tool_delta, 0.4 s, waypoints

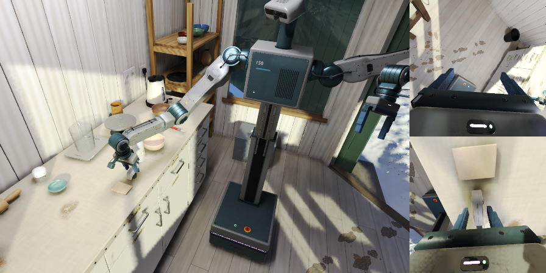R -332 854 923, 9 97 24, -94 0 34, 42. L 621 452 724, -23 90 -37, -94 -30 -16, 110. Camera 919, 3 57 82, 100 -5 0

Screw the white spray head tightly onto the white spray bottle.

R500500525499498500500 L499500499
